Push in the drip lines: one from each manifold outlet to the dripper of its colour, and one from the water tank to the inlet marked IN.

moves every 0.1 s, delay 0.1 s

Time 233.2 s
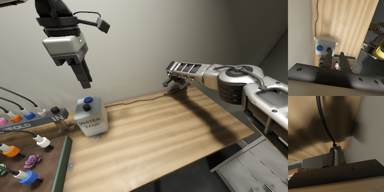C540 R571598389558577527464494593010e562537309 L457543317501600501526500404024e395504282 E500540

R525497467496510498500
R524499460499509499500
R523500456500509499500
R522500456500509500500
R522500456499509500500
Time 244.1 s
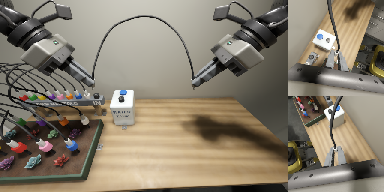C540 R538542318449585514525500597012e622515264 L461542317551585514527500404012e381518271 E500540

B500500569
B500500561
B500500551
R501500500 B500500540
L501500501 B500500527
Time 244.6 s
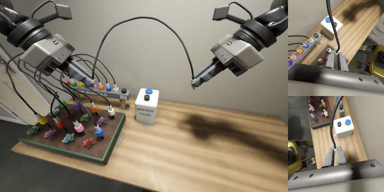C540 R538542318449585513525500597012e621515268 L461542317551585514527500404012e380519267 E500540

B500500513
R502500500500501501500 L502500500
L501500500
hold
hold
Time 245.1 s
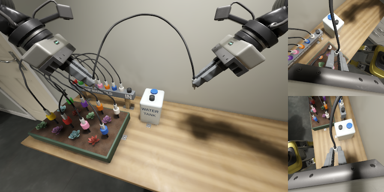C540 R539542318448585514525500597012e621516267 L461542318551585514527500404012e380518267 E500540

R499501501 L501501502500498500500
R497501502500501501500 L503502504501496499500
R495503503501502503500 L505504507502492498500
R492504505502502504500 L507505510503488497500
R491505506502502504500 L509507512504485497500
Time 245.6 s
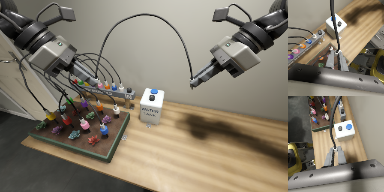C540 R537543320446583516528500596012e621517267 L463543321551583522538501407012e380519268 E500540

R490505507502503504500 L510508515504484496500
R489506507502503505500 L510508515504483496500
R489506507502503505500 L510508515504483496500
R489506507502503505500 L510507515504483496500
R489506507502503505500 L509508515504483496500
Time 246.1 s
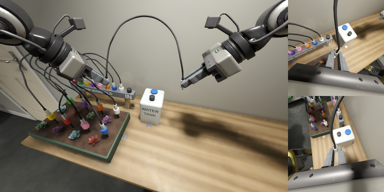C540 R532546323441578521532499595012e621518269 L468547328547578541562504421012e381519269 E500540

R489506507502503505500 L509508514504483496500
R490505507502503505500 L509508514504482496500e509494512
R490505508502503505500 L509507514504482496500
R489506508502503505500 L509508514504483496500
R488510507501503505500 L509512515504483496500
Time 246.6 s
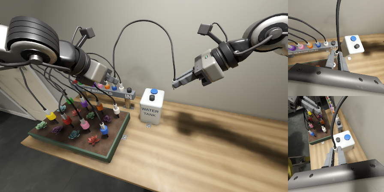C540 R526549327435571527537499593012e620520271 L473551335536571560584504445012e385517276 E500540

R488514507501503505500 L509515516504483496500
R489517508502502504500 L509519515504484496500
R490518507502502504500 L509520513503486497500
R492515505501502503500 L506517510502490498500
R495510503e499501503 L504511506502494498500
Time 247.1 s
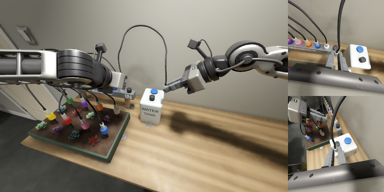C540 R519557331431565532542500591012e618523274 L478561343521565573596501472012e396520289 E500540

Re500499501 L502505502
hold
hold
hold
R500500501
R498501501 L500501502
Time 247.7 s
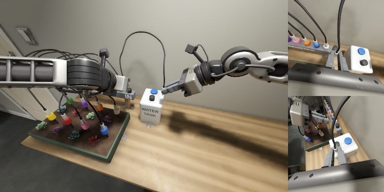C540 R519559331431565532542500591012e618523275 L478563344520564574596500474012e397521290 E500540

R495503503 L501503506
R490506505 L503506511
R485509508501500501500 L504509517e507501506
R483510509 L505510519499500500500
R484508508 L505507518
